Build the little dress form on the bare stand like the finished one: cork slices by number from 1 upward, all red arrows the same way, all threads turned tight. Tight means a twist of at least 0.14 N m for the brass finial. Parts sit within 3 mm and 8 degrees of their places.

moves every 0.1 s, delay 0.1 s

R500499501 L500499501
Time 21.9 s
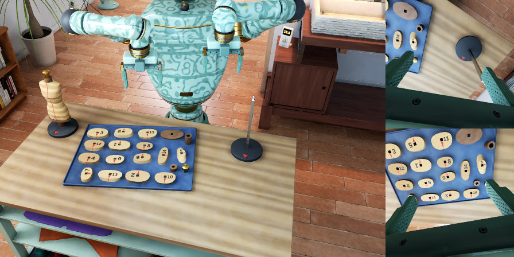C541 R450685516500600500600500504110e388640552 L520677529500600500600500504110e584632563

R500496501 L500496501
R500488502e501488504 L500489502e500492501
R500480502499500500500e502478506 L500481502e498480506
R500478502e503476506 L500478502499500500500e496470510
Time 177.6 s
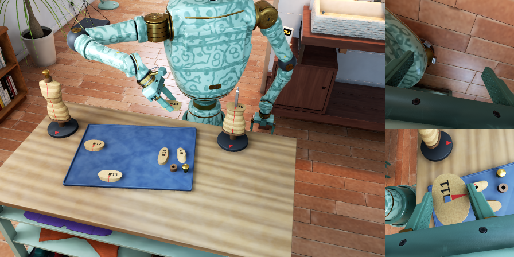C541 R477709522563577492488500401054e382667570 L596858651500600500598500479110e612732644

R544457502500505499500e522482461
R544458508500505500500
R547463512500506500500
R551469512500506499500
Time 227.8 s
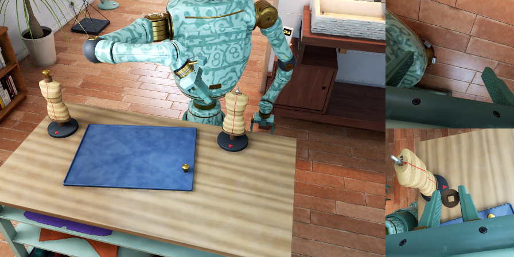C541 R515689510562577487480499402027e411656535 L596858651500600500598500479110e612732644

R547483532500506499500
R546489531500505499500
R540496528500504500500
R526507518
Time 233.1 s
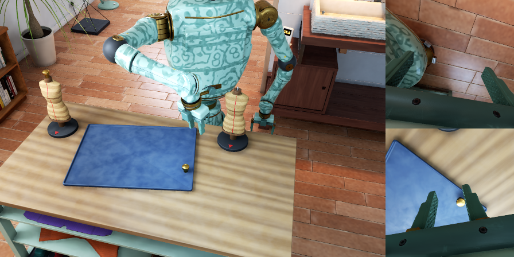C541 R497723497511599511577499436040e429653526 L596858651500600500598500479110e612732644

R481543471492477505500
R484541478495482502500
R489531485497488501500
R494518492498494501500
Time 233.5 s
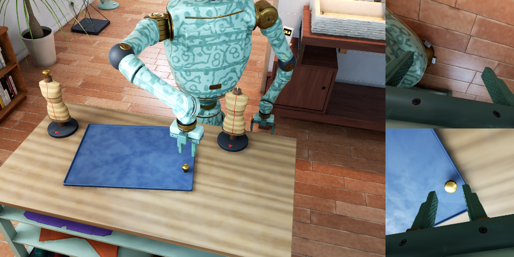C541 R488741485501600502594500466040e433660523 L596858651500600500598500479110e612732644

hold
R500501500
R500500500
hold
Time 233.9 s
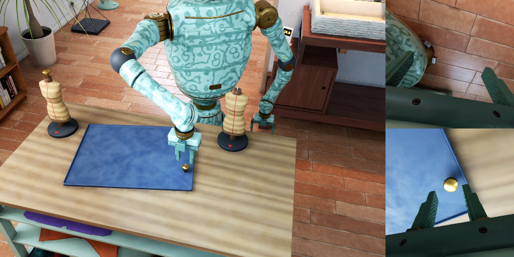C541 R487746483500600500596500471040e433662523 L596858651500600500598500479110e612732644

R500503500
R501511499
R501516499
R501517499
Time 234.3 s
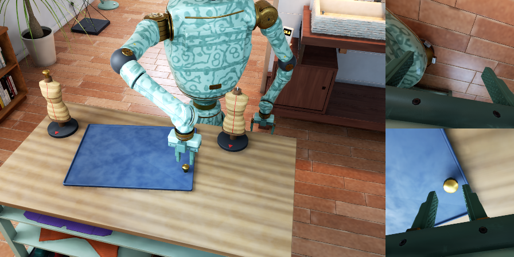C541 R487748483500600500596500471040e434664523 L596858651500600500598500479110e612732644

R500517500
R500516500
R500511500
R500504500
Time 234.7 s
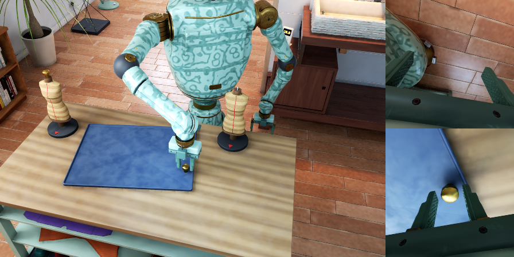C541 R487756482499600500596501471040e436669522 L596858651500600500598500479110e612732644

hold
hold
R500500501500500500481
hold
